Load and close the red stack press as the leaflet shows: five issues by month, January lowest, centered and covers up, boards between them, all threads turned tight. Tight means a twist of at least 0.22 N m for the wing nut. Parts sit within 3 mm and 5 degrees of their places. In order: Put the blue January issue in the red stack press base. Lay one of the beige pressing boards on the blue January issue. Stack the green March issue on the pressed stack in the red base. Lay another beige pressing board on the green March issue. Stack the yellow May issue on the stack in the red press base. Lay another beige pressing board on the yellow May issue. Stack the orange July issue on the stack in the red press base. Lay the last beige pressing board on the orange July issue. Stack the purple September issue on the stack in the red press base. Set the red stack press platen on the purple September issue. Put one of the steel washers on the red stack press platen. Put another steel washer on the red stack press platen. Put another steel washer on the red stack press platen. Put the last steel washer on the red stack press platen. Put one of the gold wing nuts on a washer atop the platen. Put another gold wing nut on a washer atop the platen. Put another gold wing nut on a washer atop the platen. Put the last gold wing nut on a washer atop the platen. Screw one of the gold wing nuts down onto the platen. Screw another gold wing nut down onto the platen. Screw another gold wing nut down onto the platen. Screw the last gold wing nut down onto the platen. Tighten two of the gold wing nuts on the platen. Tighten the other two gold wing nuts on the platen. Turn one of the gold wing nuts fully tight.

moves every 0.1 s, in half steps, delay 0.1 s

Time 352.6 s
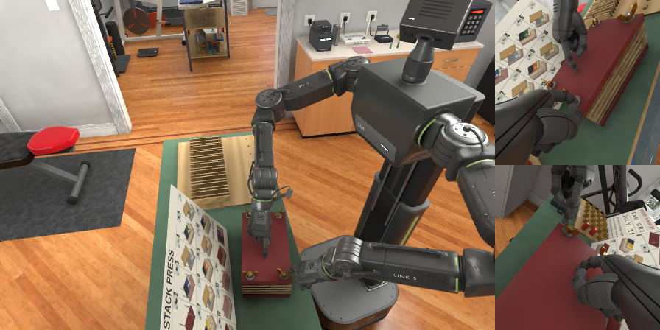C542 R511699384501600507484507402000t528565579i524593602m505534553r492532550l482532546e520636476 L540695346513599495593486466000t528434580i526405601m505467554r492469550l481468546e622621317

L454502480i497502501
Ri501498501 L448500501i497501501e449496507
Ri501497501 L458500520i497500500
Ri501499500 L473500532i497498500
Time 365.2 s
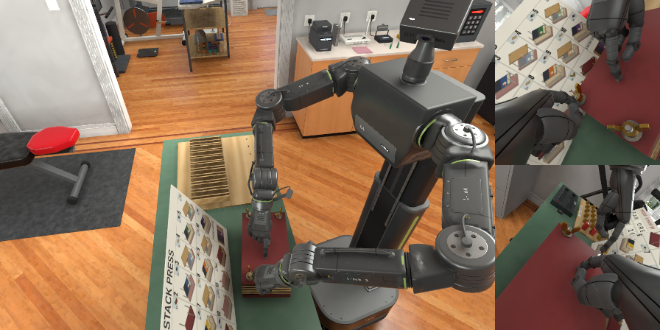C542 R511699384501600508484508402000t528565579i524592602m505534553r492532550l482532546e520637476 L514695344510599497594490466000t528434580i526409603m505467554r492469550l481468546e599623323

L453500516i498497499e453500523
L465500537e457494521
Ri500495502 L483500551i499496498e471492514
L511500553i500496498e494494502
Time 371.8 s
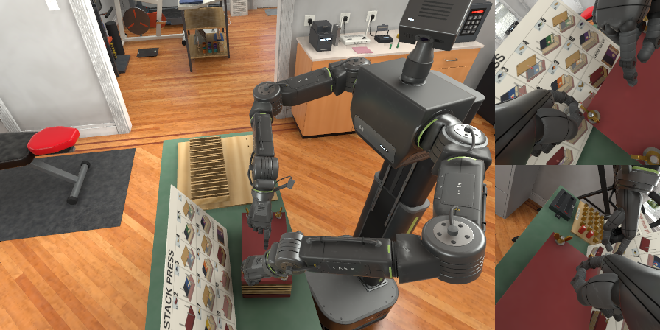C542 R512689385501599510484511402000t528565579i524592602m505534553r492532550l482532546e518630477 L507689347510599497594489466000t528434580i524408602m505467554r492469550l481468546e593618326

L502498503t500502502
Lt499514514i497501501m500499501
Lt495538525i493502502m500499504r500499501l500500501
Lt489560523i492503502m501498506r500499502l501500501
Lt489558512i493503501m501499505r500498505l501499503
Lt489545500i495502500m500498505l501499503
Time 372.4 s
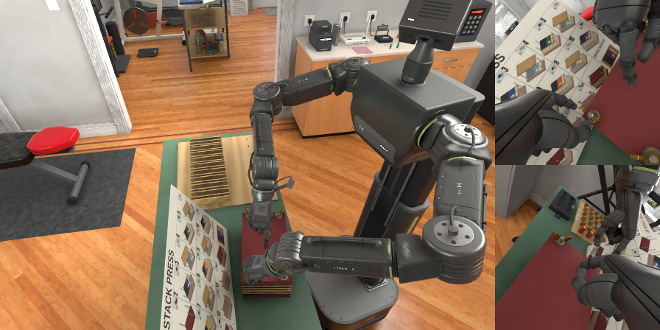C542 R512689385501599510484511402000t528565579i524592602m505534553r492532550l482532546e518630477 L507689347510599497594489466016t524465603i518409603m505466557r492468550l482468546e593618325

Li497501500
hold
Lr500499501l500500501
hold
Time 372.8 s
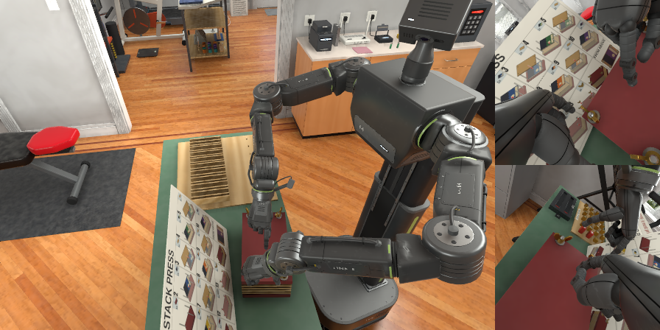C542 R512689385501599510484511402000t528565579i524592602m505534553r492532550l482532546e518630477 L507689347510599497594489466059t513509603i513411604m505464562r492467555l482467549e593618325

Rt500493508i498500501m500500501
Rt497472522i494499501m500500503r500500501
Rt492448527i491497502m501501506r500501503l500500501
Rt487439518i491497502r500500503l501500501
Rt488452505m500503506r500501504l501501503
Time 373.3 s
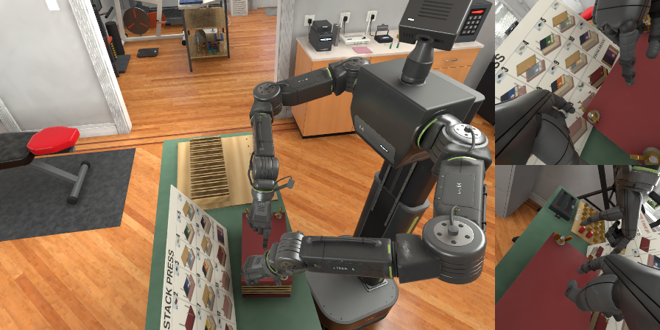C542 R512689385501599510484511402008t526543600i519592603m505534556r492532551l482532546e518630477 L507689347510599497594489466060t513510603i513411604m505464562r492466555l482468550e593618325

Rt492468496m500502504r500501503
Rt496484496i499500500
hold
Rr500501501l500500501
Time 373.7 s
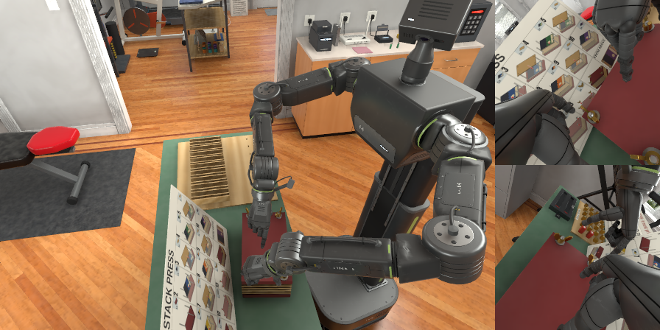C542 R512689385501599510484511402058t514492604i513589604m505537562r492533555l482532549e518630477 L507689347510599497594489466060t513510603i513411604m505464562r492466555l482468550e593618325

Rt500501500i500498501 Lt500498501i500502501
R505498508t500501501 L501498504500496500500t500499501i500501501
R507498514t500504501i500496501 L500498507499490503500t500496501i500504501
R511498524497498499500 L499498510499482503500
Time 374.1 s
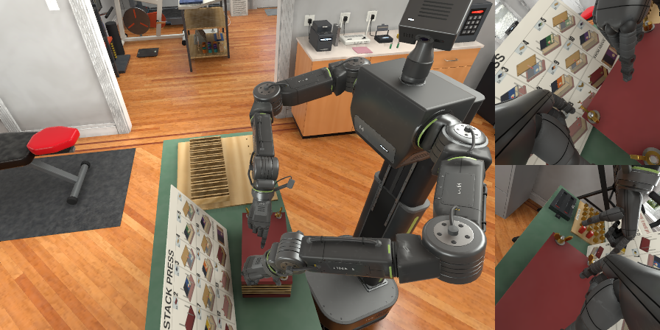C542 R512689385501599510484511402059t513491603i513588604m505537562r492534556l482532550e518630477 L507689347510599497594489467059t513510603i513412604m505464562r492466555l482468550e593618326

R514498529496496501500t500506501 L498496511499476503500i500502501
R515498533496494501500t500503501i500497501 L496496512499472503500t500496501i500502500e491486504
R516500535497494499500t500507502i500492502m500500499r500500499l500500499 L496496512498472504500e487488506
R516500535497494499500t500503500i500495500m499500500r500499500l501500500 L496498512499472506500i500503499e487490506
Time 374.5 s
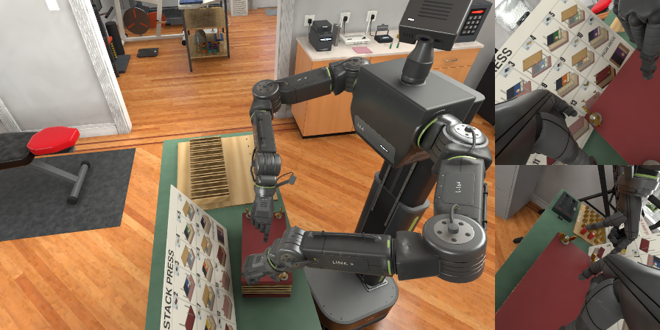C542 R514689389501600508485508401052t513496605i513585605m505537562r492534556l482533550e517630482 L507689349509600498597490479053t513506604i513417606m505464562r492466555l482468550e593617326

R516500535497494499500t500503500i500496500m500500501r500499500 L496498512499472506500t500495500i500503500
R517498534496494501500t499503499i499499499m500500501r500500501l500500501 L496498512501470504500t500492500i500504500
R517498534497494499500t499504499i499496499 L499498513499470503500t500491499i500505500
R517498534497494499500t500508500i500496500 L499498513499470503500t500493500
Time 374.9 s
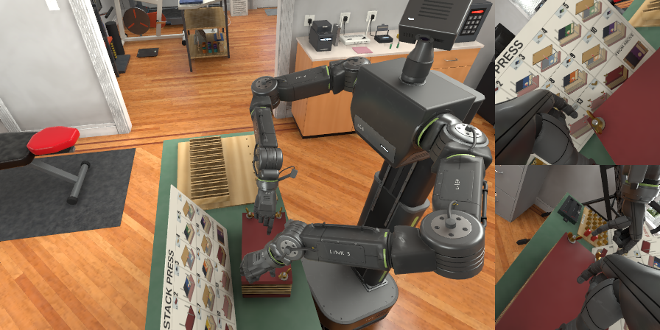C542 R516689394500600507489507401045t513500605i513578606m505537563r492533556l482532550e517630488 L506689350507600499600493496044t513500605i513422606m505464562r492466555l482468550e592615326

R516498532497494499500t500505500i500493500 L497498514498472504500i500506500
R515500533496494501500t500504500i500494500 L496498512499472506500t500497500
R516500535496494501500t500506500i500491500 L496498512499472506500t500494500i500508500
R516498535497494499500t500508500i500495500 L496498512499470506500t500493500i500504500
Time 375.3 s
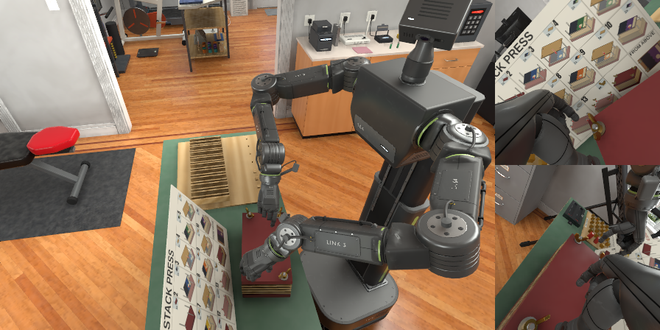C542 R519689400500600504493504400035t513506605i513571605m505537563r492534556l482533550e517631495 L505689352505600499599495514034t513493605i513428606m505464562r492466555l482468550e591616327

R517498534497494499500t500509500i500495500 L496498512499470503500t500491500i500507500
R516498532497492499500t500508500i500495500 L496498512499470503500t500496500
R516500532497492499500t500504500i500495500 L496498512499472503500t500495500i500508500e479500511
R515500533497494499500t500504500i500495500e503496534 L496498512499472506500t500496500
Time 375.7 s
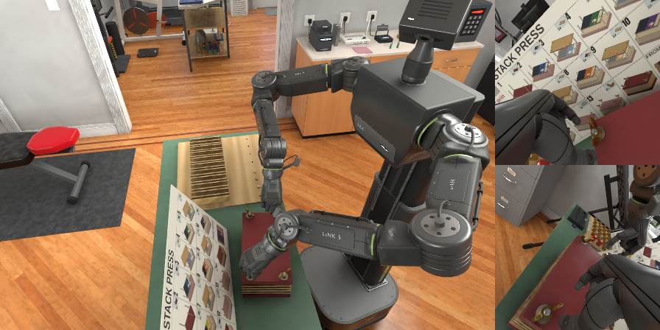C542 R521689405500600502496502400023t512516605i513565605m505537563r492534556l482533550e517631501 L504689354503600500595497531022t513484605i513435606m505464562r492466555l482468550e588617328

R515498531497494499500t500504500i500495500e502492529 L498498511499474506500t500495500i500506500
R514498525497496499500t500505500i500495500 L499498510499478503500t499495500i499505500
R510500520t500501500i500499500r500500499 L500500507498484501500t500493498i500507498
Rt500506499i500494499m500500499l500500499 Lt500499500i500502500
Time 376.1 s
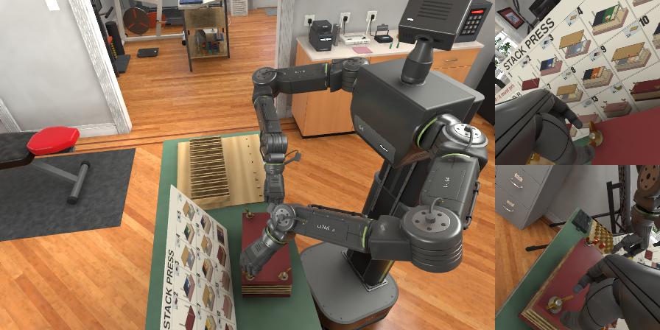C542 R524689410500600500500500400015t513520605i513559605m505537563r492534556l482533550e518630506 L503689356500600500589500545014t513480605i513442606m505464562r492466555l482468550e586617330

Rt500501500i500499500 L501498502t500499500
Rt500505499i500495499
Rt500499500i500501500l501500500
Ri499500500
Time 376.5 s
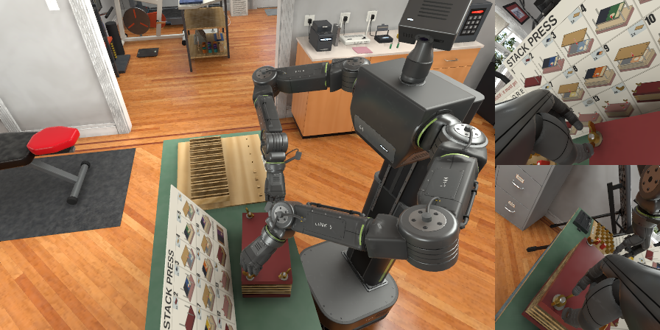C542 R524689411500600500500500400009t513524604i513555605m505536562r492534555l482533550e518630508 L503689356500600500587500549011t513477605i513444606m505464562r492466555l482468550e585617331

Rt500499500m500500501
hold
hold
R502498499
Ri500499500
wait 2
R502508496498498501500 L496508498
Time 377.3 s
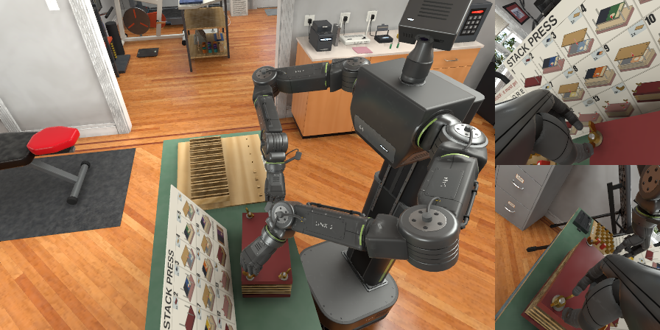C542 R524689411500600500500500400010t513523604i512556605m505536563r492534555l482533550e518630507 L503689356500600500587500549010t513477605i513444606m505464562r492466555l482468550e585617331

R502518492 L492518495
R502528489 L488528493501498502500
R503532491 L490532495
R504532495 L495532496
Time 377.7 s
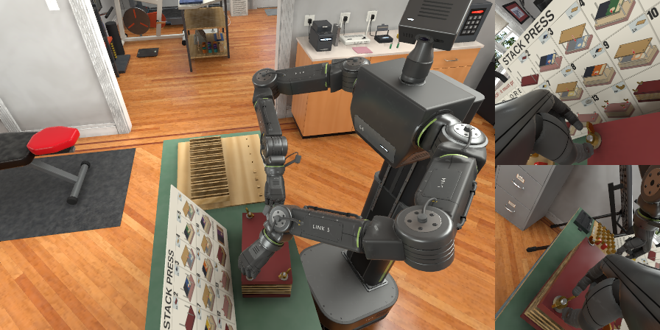C542 R524692410500600500501500400010t513523604i512555605m505536563r492534555l482533550e518632506 L501692355500600500587500549010t513477605i513444606m505464562r492466555l482468550e584619331

R502526499 L500526500
R503516501 L501518502
R501508502
hold
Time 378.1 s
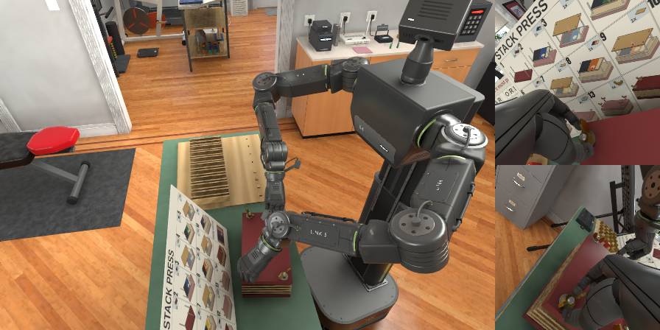C542 R524696409500600500501500400010t513523604i513555605m505536563r492534555l482533550e518635505 L501697355500600500587500550010t513477605i513444606m505464562r492466555l482468550e583622332

R501500502
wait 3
R503498501500518500500 L504498502500520500500
R503498501500538500500 L504496502499540498500
R503498501500550500500 L504496502500554500500
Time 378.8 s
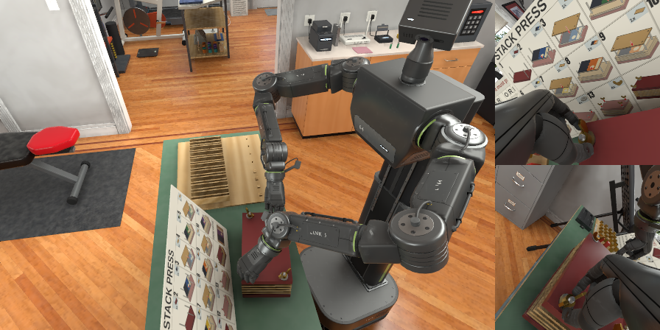C542 R524697409500600500499500400010t513523604i513555605m505536563r492534555l482533550e519635505 L500697355500600500588500547010t513477605i513444606m505464562r492466555l482468550e583622332

R501500502500556500500 L503496501500558500500e512486490
R501500502500556500500 L501498502500558500500
R499500503498556501500 L501498502500560500500i500502499
R499498503498556501500 L502498503502560499500i500503499
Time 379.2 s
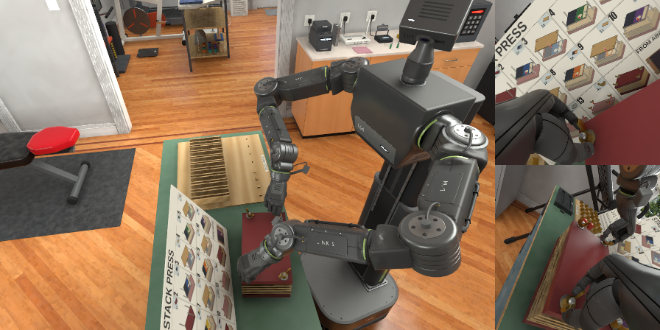C542 R525697409500600500468500405011t512523604i513556605m505536563r492534555l482533550e520641505 L501697354500600500599500516011t514477605i513442606m505464562r492466555l482468550e586620330

R499498503498556501500e509526477 L501498502500560500500t498500499
R499500503500558500500i499500500 L499498503501560502500i500504499
R501498502500556500500t502501500e501510466 L499498503499560503500t497500499
R501500504499556498500e495496463 L501498504500560500500i501504499
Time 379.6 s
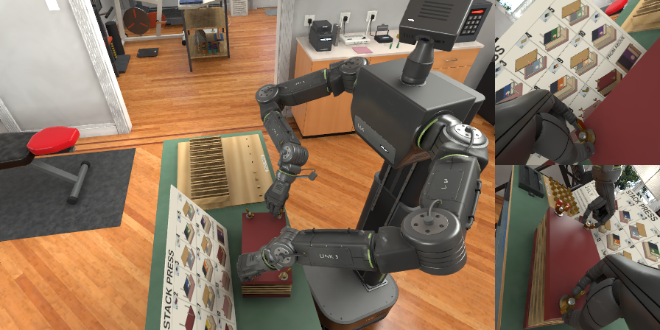C542 R524697409500600500439500421011t511522604i513555605m505536563r492534555l482533550e522646502 L501697354501600500598499481011t515477604i512443605m505464562r492466555l482468550e586618330

R501500504495556496500e491482461 L502496503500560500500t498494499i501507499m500500499r500500499
R501500504492556495500t503501500e485466459 L502496503501560502500t499487497i502512497m500500497r500500497l501500498
R501498504490556495500e476430449 L502496503499560503500t499481494i503518494
R502498503490556495500e472400435 L502496506496562505500t499484495m500500497
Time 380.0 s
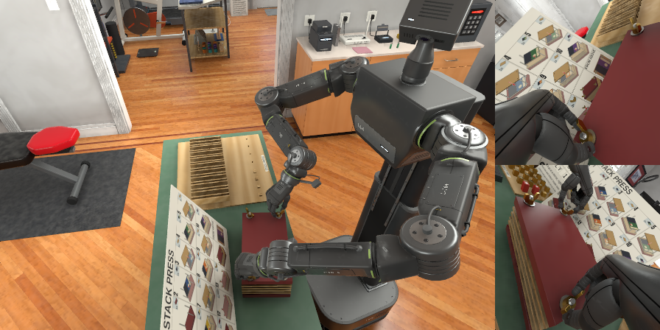C542 R525697409502600497416500445011t511522604i513555605m505536563r492534555l482533550e520644495 L501697354501600500586499448009t516476604i512444605m505464561r492466554l482468550e587624330

R501498504490558495500t504502500e479392423 L503498505493562507500t498491498i502511497m500500497r500500498l501500498
R502498506490558495500t505502501e490394418 L503498505492562510500t497498500i501504499r500500498
R502498506489558498500i499501500e500402416 L506498506493560512500m500500497r500500498l500500498
R502500506489556498500t506502500e509412415 L505498504493560512500t496498500r500500498
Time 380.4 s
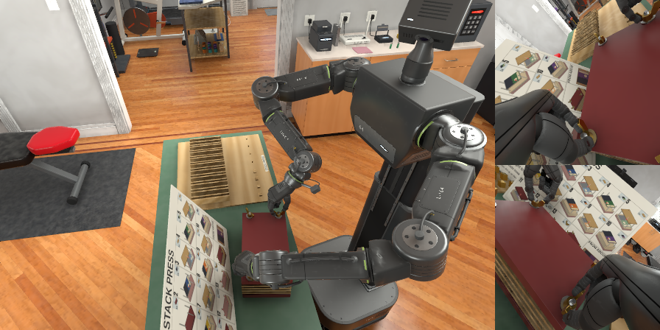C542 R525697408502599489403500476011t511522605i513555605m505536563r492534555l482533550e516627484 L500697354497600497562500421003t517472604i513448605m505464557r492466552l483468547e585630332

R501500504490554499500t506502500e517428420 L505498504493560512500t496499500i501503500m500499499r500499499l500499499
R501498504493538500500 L505498504494560513500t496500500i500502500m500500501l500499500
L503498505496560512500t496501500i500502500m500500502r500499501l500499501
R502498503500508500500t506503499 L505500504497560514500m500500503r500500502
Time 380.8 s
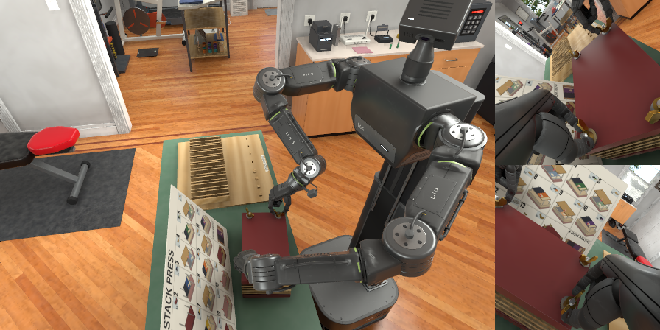C542 R524697409499598483400500506011t512522605i513556605m505536563r492534555l482533550e518614471 L500696354488599496531500405005t517472604i513446605m505463556r492466550l482467546e581632336

L505500504499556513500m500500503l500500502
R501500502500502500500i498500500 L504500502498540508500t496501500r500501502
Li500501500m500500502
Rt505503499 L502498503498508501500m500500502r500500502l500500501
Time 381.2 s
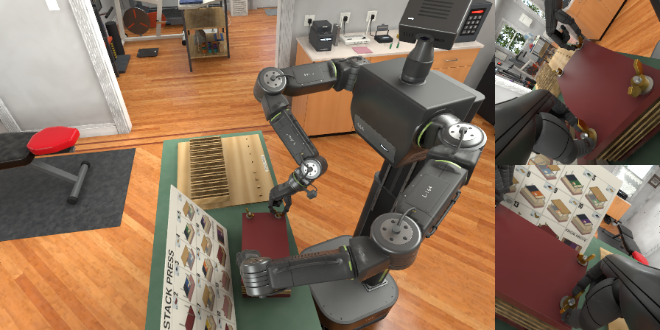C542 R524697409498598483400500509011t512522605i513556605m505536563r492534555l482533550e518614470 L500696355481598501499501400005t517473604i513447605m505464559r492466552l482467548e577634340

hold
hold
R501498502502490499500i499501500e499488503 L501500502499490498500
R501498502504476499500t506502500i499502500 L501498502499476496500t496502501i500500499m500500501l500500501
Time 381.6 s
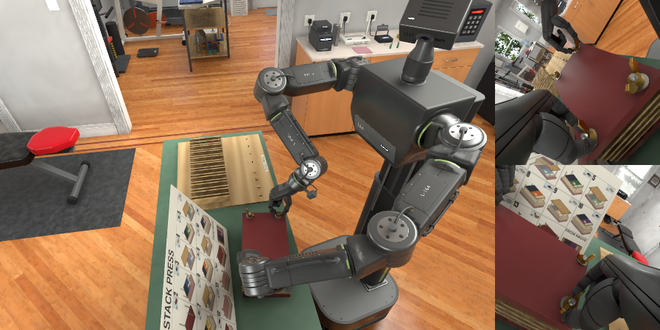C542 R524697409498598483400500509011t512522604i512555605m505536563r492534555l482533550e518614470 L500696355480598501496500400005t517473604i513447605m505464561r492466554l482467548e576634341

R501496502510456501500t505502500 L501498502500456493500t496504501i500498500r500500501
R500494500513440501500t505501500i499503500 L499496503502440489500i500497500m500500502
R500486500513436501500t503501500e492478536 L499488503503434486500t497505500i500496501e528482470
R500478500511436502500i501500500e492478543 L501478504504436488500i500498500l501501501e526472471
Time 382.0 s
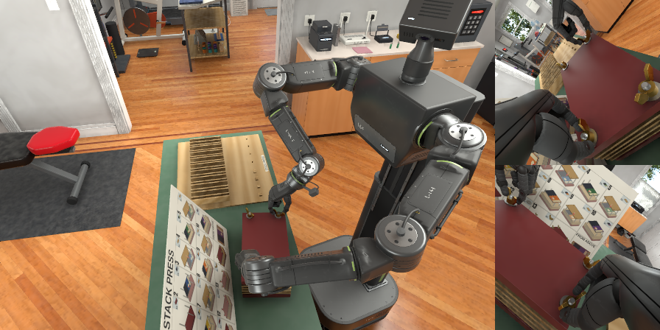C542 R525697409501599488401500487012t516523604i512557605m505537563r492534555l482533550e518611472 L500696354485599497518500402009t514476605i513445605m505464562r492466555l482467549e580634337

R500472500509434503500t500501500e495470544 L501472504505434490500t499502500e529466471
R501470502508430505500t497501500i500498500e497460543 L501468504506430491500t500499500
R499474503506420506500t496499500i500498500e496472553 L501474504507420493500
R501478502506412506500t496500500i500499500e494480561 L501478504508412495500t500498500
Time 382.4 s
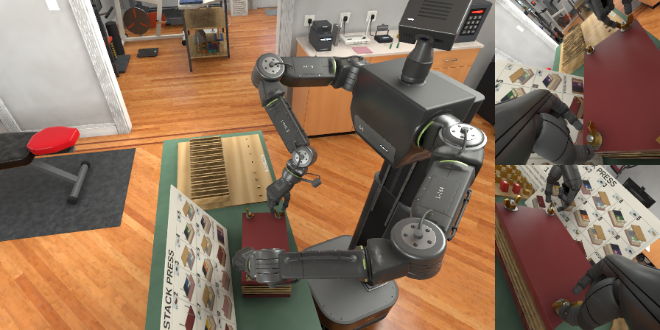C542 R524693409503600495414500450011t517524604i513558606m505537563r492534555l482533550e517605479 L500693355494600495555499416013t513479605i513444605m505464563r492466555l482467550e585628332

R498484501505406504500i500499500e494488561 L502484506508406495500i500501500
R498486501502402503500t499500500i500499500e505464533 L502486506509404496500
R498490501499402503500e515438497 L503490508508404497500e496450501
R498494501499406503500e525424465 L503492508504406499500e493476504
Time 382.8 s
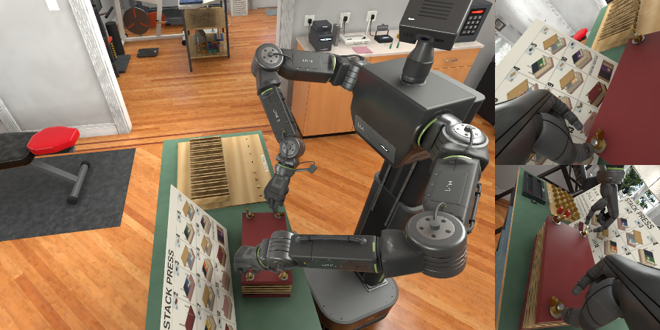C542 R524690408501600500452501412011t513523604i513556606m505536563r492534555l482533550e517601488 L500690355500600497590499457011t513477605i513444605m505464563r492466555l482468550e588618329

R498496501500426500500 L501494504503424501500e492496505
R498496501500448500500 L498494501499444503500
R498496501499466498500 L498496501499462503500
R498498501499472498500 L499498503498470501500
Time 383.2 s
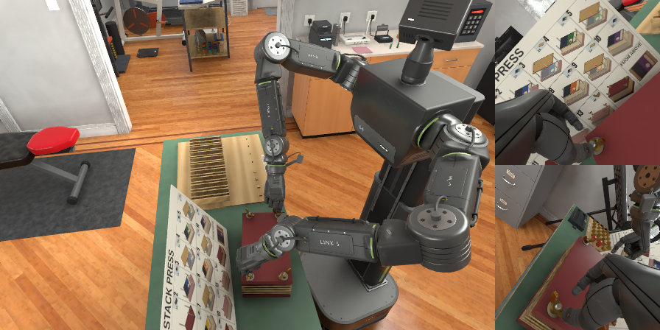C542 R524689408500600500498500400010t513523604i513556606m505536563r492534555l482533550e520590482 L500689355501600500600499502010t513477605i513444605m505464563r492466555l482468550e587615329

R501498502500474500500e507492478 L501498504500472500500
R501500502500472500500 L501498504500472500500
R501500504501472502500 L502498503500472500500
R501500504499456503500e492520503 L502500503501456502500
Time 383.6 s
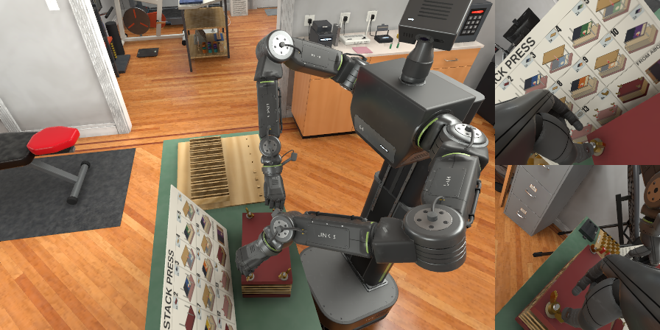C542 R523689408500600499514499401010t513523604i513556606m505536563r492534555l482533550e522588479 L500689356501600500598499520010t513477605i513444605m505464563r492466555l482468550e586616330

R499500503496434505500 L502500503502432503500e470506520
R499500503495414508500 L502498506506414506500
R498500504492406510500e483550504 L502498506507404507500e454506535
R499498503490404511500e479568511 L502498506507402507500
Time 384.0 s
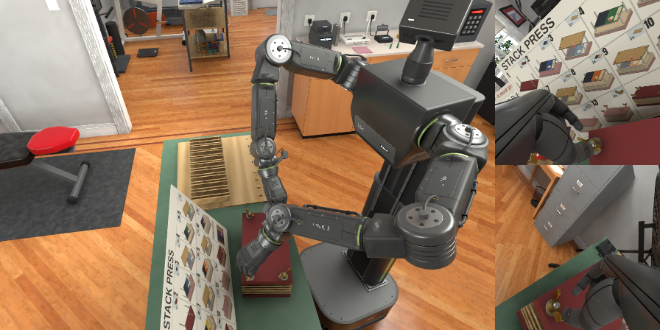C542 R523689408498600498548499412010t513523604i513556606m505536563r492534555l482533550e520592479 L500689356499600502585500552010t513477605i513444605m505464563r492466555l482468550e583617332

R498500504488404510500e478580514 L503500505505402508500e443488552
R496500505488404510500 L503498508505402511500e434470564
R494500506488404508500 L503498508502402513500e430456576
R498500504489404505500e499562465 L504496507502402513500e431452585
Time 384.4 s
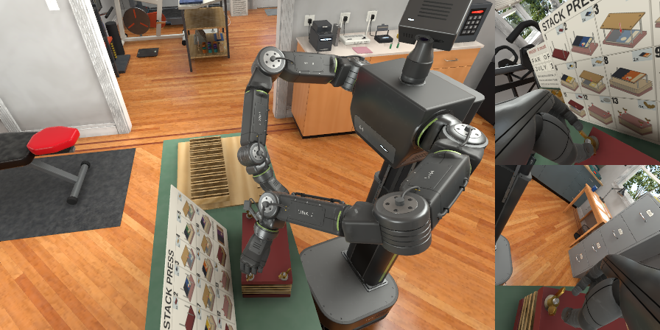C542 R523689408495599489588499453010t513523604i513556606m505536563r492534555l482533550e517603480 L500690357492600504543500590010t513477605i513444605m505464563r492466555l482468550e574615340

R499500503489404502500 L505496504500404514500e436460589
R499500503491418501500 L502494503499416513500e450476578
R498498501493436500500 L501494504499434510500e464492559
R500498500496460501500 L502496503499458506500
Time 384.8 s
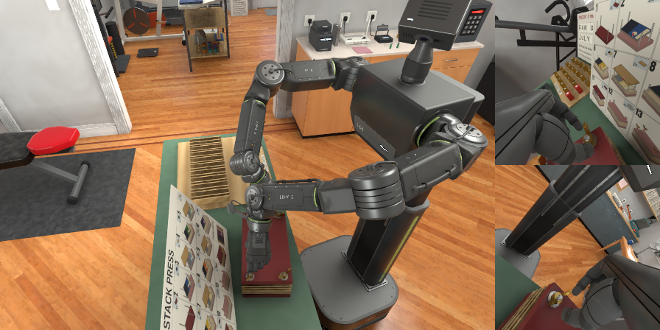C542 R522689408502598481600500507010t513523604i513556606m505536563r492534555l482533550e517612474 L500689357482598498488500599010t513477605i513444605m505464563r492466555l482468550e564608353

hold
hold
hold
hold
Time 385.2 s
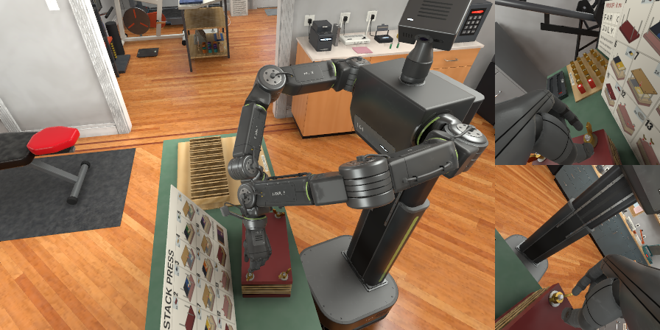C542 R522689408505598480597500525010t513523604i513556606m505536563r492534555l482533550e518613471 L500689357480598494470500596010t513477605i513444605m505464563r492466555l482468550e562608357

hold
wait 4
R509508503500506500500 L506508494500502500500
R516518506500510500500 L507516488501506502500
R519528507500512500500 L507526486501508502500
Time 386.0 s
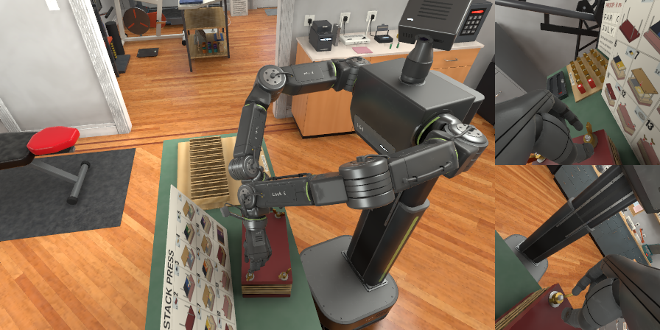C542 R522690408505598480597500523010t513523604i513556606m505536563r492534555l482533550e518613471 L500690357481598494471500596010t513477605i513444605m505464563r492466555l482468550e562608357

R518532505500512500500 L507532488
R512532504 L505532492
R507528503 L503526498498502501500
R502518503 L503516501
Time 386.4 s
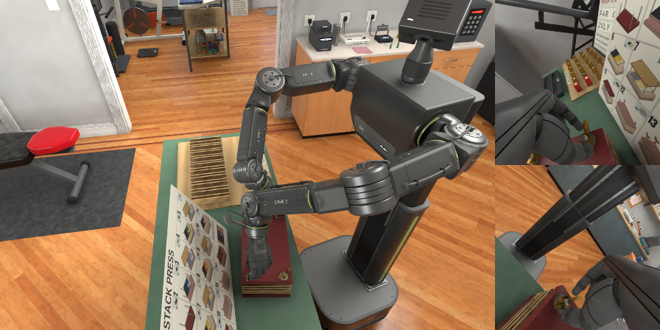C542 R525695409503598480599500517010t513523604i513556606m505536563r492534555l482533550e518615472 L501695355480598495474499597010t513477605i513444605m505464563r492466555l482468550e562611356

R501508502
hold
hold
R503498501497520499500 L503496501500520500500e504488495
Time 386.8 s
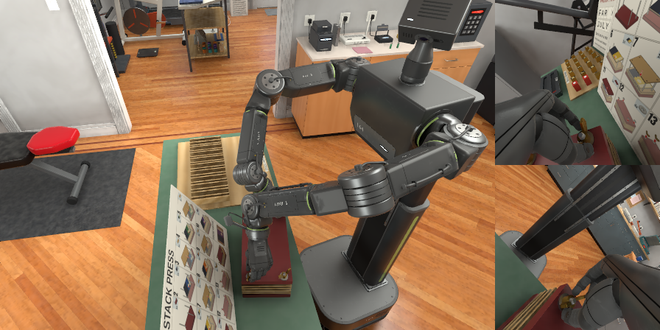C542 R524697409503598480599500517010t513523604i513556606m505536563r492534555l482533550e518617472 L501697355480598495475500597010t513477605i513444605m505464563r492466555l482468550e562613356

R503498501497540499500 L501496502501540497500
R503498501500554500500 L503496501501554494500
R504498502504560499500 L503498501501558490500
R503498501509560499500 L500498500500560488500i500501500e523500466
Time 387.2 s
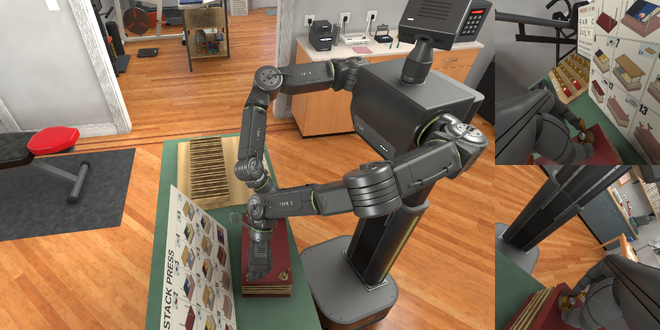C542 R525697409499598479600500494011t512523604i513556606m505536563r492534555l482533550e517616477 L501697355481598500497500600011t513477605i513443605m505464563r492466555l482468550e564610354

R502498499512560497500 L499498498498560487500i500502500e527510461
R502498499511560495500 L499498498497560488500e531520456
R502498499511560495500t503501500i499499499 L498498501497560488500i501503499e532522458
R500498500510560493500 L498498501495560489500t497498499e535526458
